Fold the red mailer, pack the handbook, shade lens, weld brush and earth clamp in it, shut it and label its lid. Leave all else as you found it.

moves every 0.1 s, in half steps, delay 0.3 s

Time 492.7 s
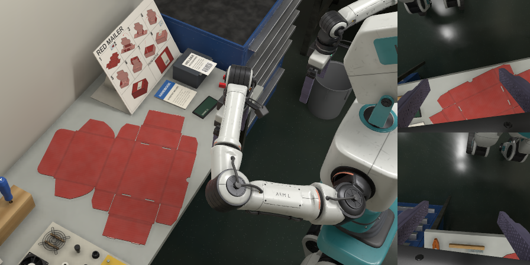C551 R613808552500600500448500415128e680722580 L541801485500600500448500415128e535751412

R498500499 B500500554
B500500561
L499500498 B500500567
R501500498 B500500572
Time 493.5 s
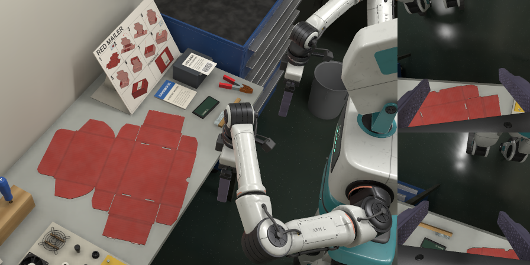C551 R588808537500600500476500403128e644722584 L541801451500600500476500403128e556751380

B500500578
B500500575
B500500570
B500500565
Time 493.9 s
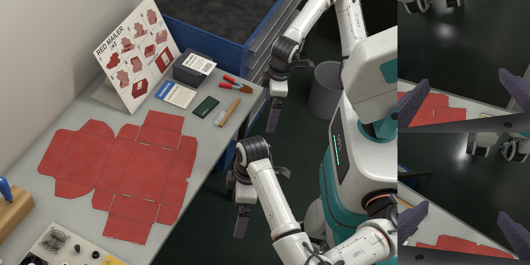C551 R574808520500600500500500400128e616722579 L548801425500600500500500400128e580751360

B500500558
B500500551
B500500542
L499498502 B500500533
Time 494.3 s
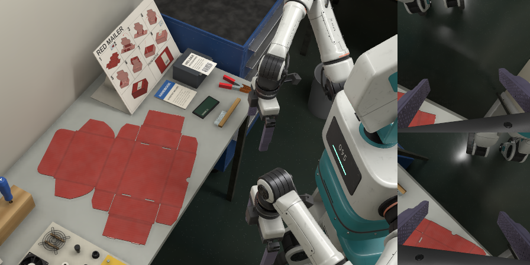C551 R564808502500600500522500402128e592722569 L559801404500600500522500402128e605751347

R499500502 B500500524
L499500502 B500500514
R499500502 L499500502 B502500504
B511500500
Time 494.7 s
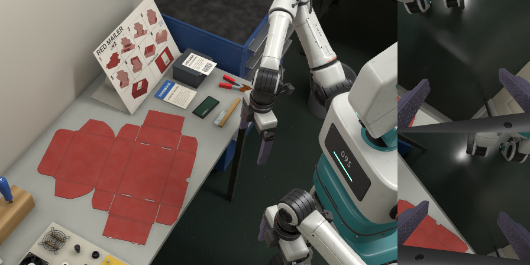C551 R560808490500600500535500406128e579722560 L568801393500600500535500406128e621751342

B524500500
B538500500
B549500500
B556500501
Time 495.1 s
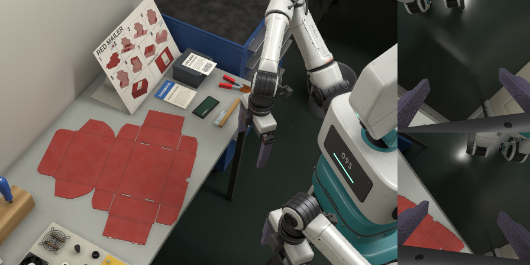C551 R558808488500600500537500407128e576722558 L569800391499600500537500407128e622751341

B559500501
R500500500 B560500500
B556500500
B549500501
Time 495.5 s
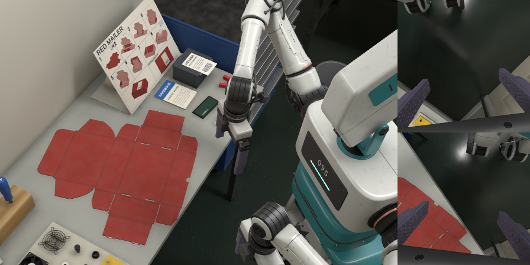C551 R539808480500600500537500407128e557722551 L550801383500600500537500407128e604751334

B539500501
B527500500
B513500500
B502500496
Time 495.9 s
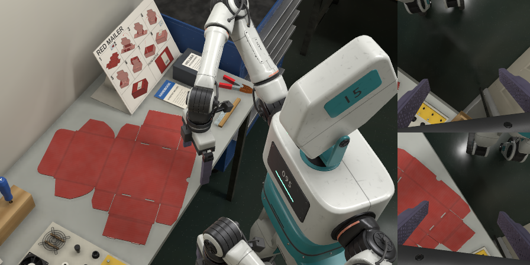C551 R516808471500600500537500407128e534722542 L526801374500600500537500407128e581751325

B498500488
B499500477
L496502501 B500500466
R498502501 L496502501 B501500456
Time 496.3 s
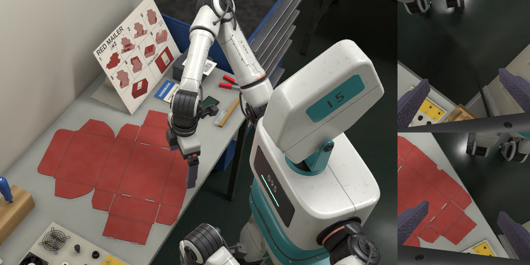C551 R509808469500600500537500407128e527722539 L519801371500600500537500407128e574751322

R501500502 B501500448
B501500440
L499500502 B500500433
B500500428
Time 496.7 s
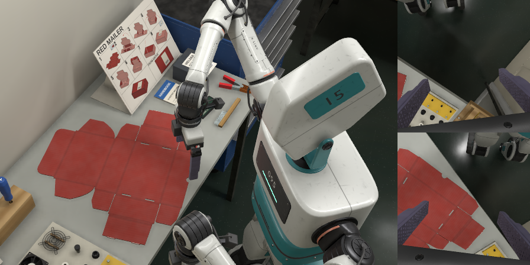C551 R512808478500600500527500404128e537722546 L513801380500600500527500404128e562751326

B500500425
B500500422
B500500422
B500500423
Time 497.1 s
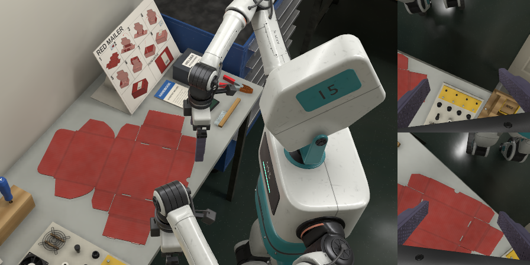C551 R520808495500600500508500400128e558722557 L501801399500600500508500400128e538751336

B500500426
B500500429
B500500435
B500500442
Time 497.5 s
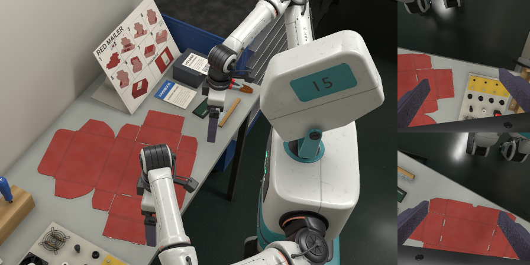C551 R534808512500600500484500401128e585722564 L493801423500600500484500401128e514751354

B500500451
B500500460
B500500469
L499500498 B500500480
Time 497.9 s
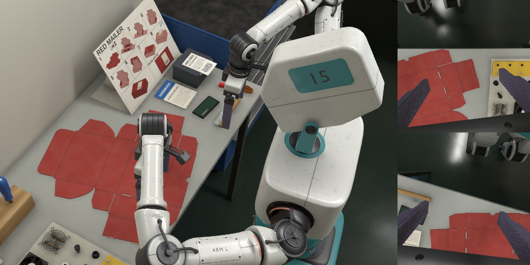C551 R548808524500600500465500406128e609722564 L490801445500600500465500406128e497751373

B500500491
R498500499
L501500498
hold
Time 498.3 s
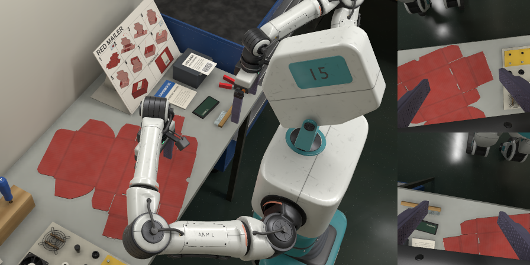C551 R556808529500600500456500410128e620722563 L490801456500600500456500410128e490751383

hold
hold
R500500500500502500500
R497500497495508503500
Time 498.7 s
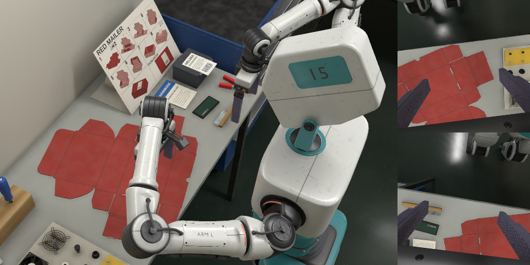C551 R556808529500600500455500411128e620722563 L490801456500600500455500411128e490751383

R494500492488516505500e515506504
R491500487481524507500e524508505
R484496483476534510500e531514507
R477494479469542512500e536520511
R469488476463550514500e544524513
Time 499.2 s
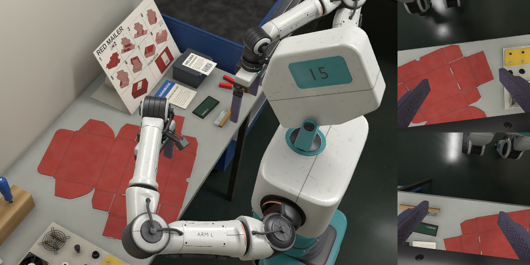C551 R555808528498600496450495414128e622723563 L490801456500600500455500411128e490751383

R461480478454558516500e548532514
R452470480446564515500e551540517
R442460485440570514500e551546517
R435452494432574511500e549554518
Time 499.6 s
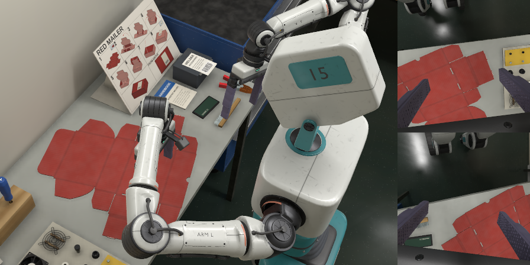C551 R550807524485596476427473437128e630727565 L490801456500600500455500411128e490751383

R431442507424576511500e549564518
R429436521416576509500e543568517
R429438536409574505500e534574518
R431444551404570499500
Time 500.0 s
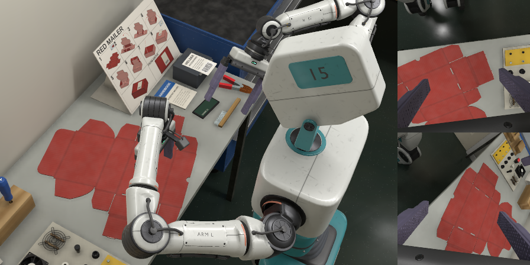C551 R538799521456575451414449500128e641737569 L490801456500600500455500411128e490751383

R436454563401566496500
R442470571398562493500
R446492572397556489500
R449514567398550485500
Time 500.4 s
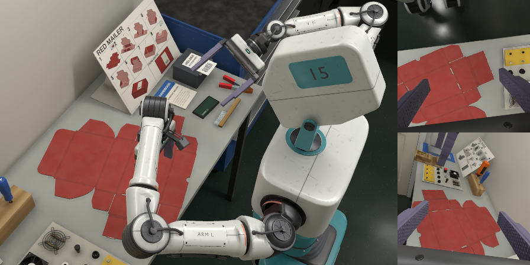C551 R523785528423537447437474573128e649752573 L490801456500600500455500411128e490751383

R455536556403544482500
R459554540408538479500
R462570524413534477500e464564515
R466580509420530473500
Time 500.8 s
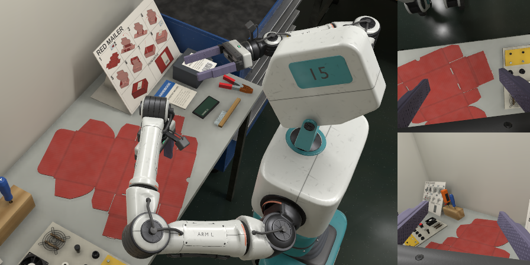C551 R511783544406510468475546586128e648769577 L490801456500600500455500411128e490751383

R470586495423528471500
R478590483436522471500e456538508
R488584478448518472500e461528505
R491572472457514475500e463524504
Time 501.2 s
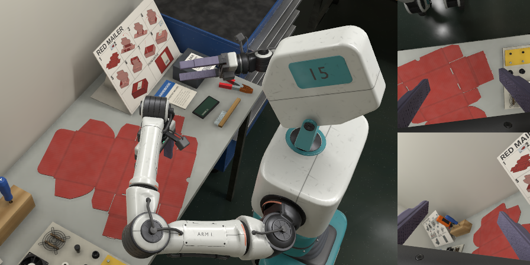C551 R503796550402511486505591542128e641783580 L490801456500600500455500411128e490751383

R496566472466510475500e468518503
R499552475473508480500e472510502
R502538480481508486500e479506502
R502524486488504490500
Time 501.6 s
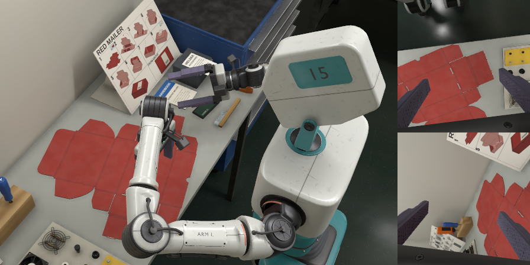C551 R499815545404527492527596498128e632791581 L490801456500600500455500411128e490751383

R500512494495502494500
hold
hold
hold
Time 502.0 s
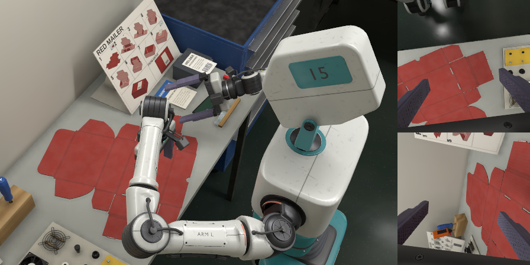C551 R499823540407537492537591482128e627793581 L490801456500600500455500411128e490751383

R493504504500502494460 L494512505502486492460
R486506506500506485460 L489524509504472487460
R481508507501508484460 L485530510505468483460
R481510507501510484500 L487528509507468483500
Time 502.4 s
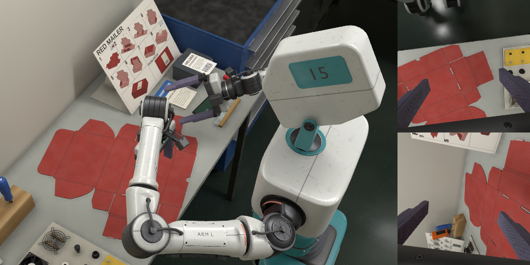C551 R499824540408538493539590481128e627793581 L490801456500600500456500410128e490751383

R483510510501510484500 L487528509507468483460
R483508508501508482460 L486528511507468483460
R483508508499508481477 L486528511505468483460
R483508508501508484500 L487528509504468485460
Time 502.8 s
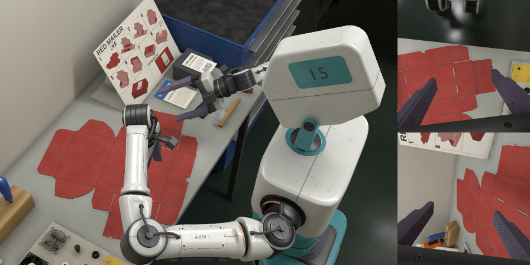C551 R495826542413549498548585478098e619794582 L487807458512599506480508402089e489756382

R483508508501508484500 L486528511506468485460
R483508508501508484500 L488528511507468483478
R483508510501510484500 L487528509507468483500
R483508510501510484500 L487528509505468483500e503516484
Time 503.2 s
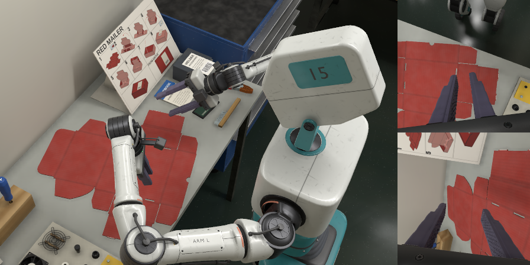C551 R491828544420560503558578475065e609794582 L485813461523596514506513401011e488761380

R481506507501508484500 L486528511505468483500
R483508508501508484500 L486526511506468485500
R483508508501508484500 L486528511506468485500
R483508508501508484500 L486528511507468483500
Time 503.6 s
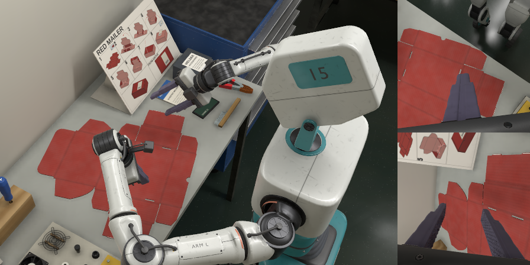C551 R487830546429570508565570471065e599793580 L482820463531592524532514406000e488766377

R483510510501510484500 L487528509505468483500
R481508509501510484500 L487528509505468483500
R481508507501508484500 L486526511506468485500
R483508508501508484500 L486528511506468485500
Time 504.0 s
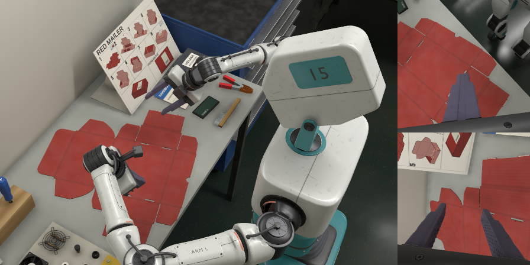C551 R483831547439578513572561467065e589792578 L479826465534587536555513418000e489770374

R483508508501508484500 L488528511507468483500
R483508508501508484500 L487528509505468483500
R483508510501508484500 L487528509505468483500
R483506508500508485500 L487526509506470485500
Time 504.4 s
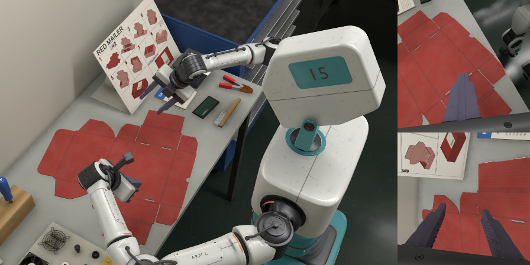C551 R479833549451585516577552463065e579790573 L476832467534581548575508434000e490775370

R491504504500506492500 L492514506505482491500
L498504501501494498500
hold
hold
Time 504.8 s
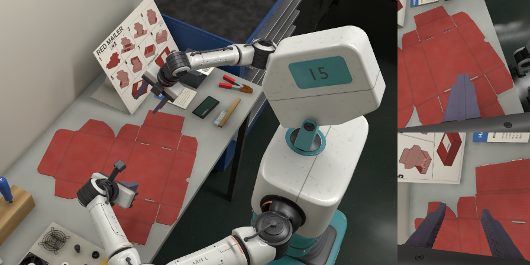C551 R476835551462591519580542458065e570787568 L473838469532574559588500452000e491780366

R496526501 L498540499e499508504
R496552501 L496578501e497520512
R496564501 L496594501
R496560501 L498590499
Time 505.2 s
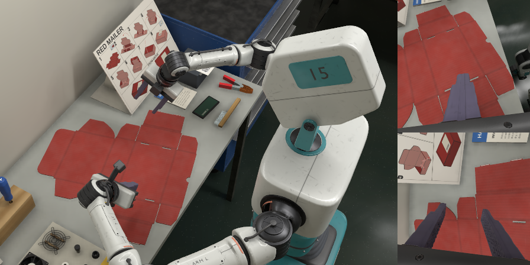C551 R476835551462591519580542458065e569787567 L473838469531574559588500453000e492780366

R496560499 L498584499
R496558499 L496572499
R496560501 L498552499
R496556501 L500532500
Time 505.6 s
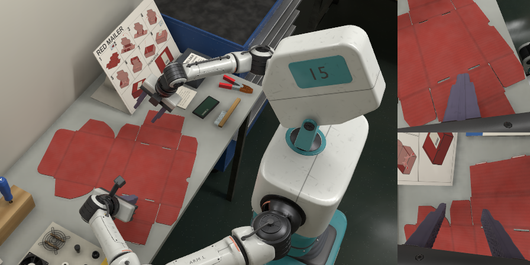C551 R475849551462591519580542457065e570793566 L473858469532574559588500453000e491786369

R498534499 L500516500
hold
hold
hold
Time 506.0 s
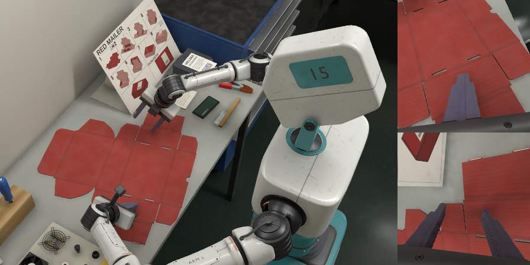C551 R474861551462591519580542458065e570798565 L472867469531574560588500453000e491792371

hold
hold
R496502501501500498500
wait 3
R499508502 L500514500
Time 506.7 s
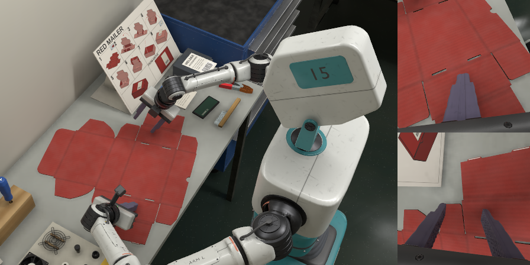C551 R474861551462591519580542458065e569799564 L472867469531574560588500453000e491792371

R498514501 L500512500
R498520501
R502518499 L501510498
R528512491e520500516 L502510494
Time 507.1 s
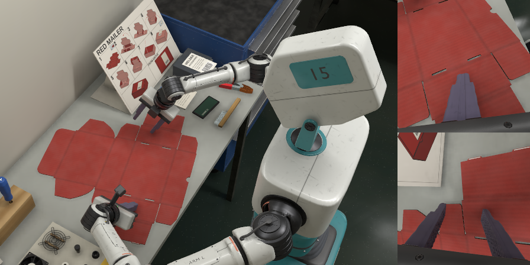C551 R474862551463591519580542458065e569799564 L472867469532574560588500453000e491792371

R553508482 L505510489
R567510476 L508510486
R570510475 L511510484
R569510472 L511510484
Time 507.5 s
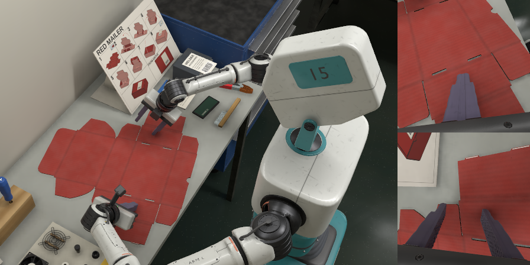C551 R477864550462590520580543458065e571800565 L472867469531574560588500453000e491792371

R569510472 L510510486
R567510470 L510510486
R567510470 L512510489
R566510467 L512510489
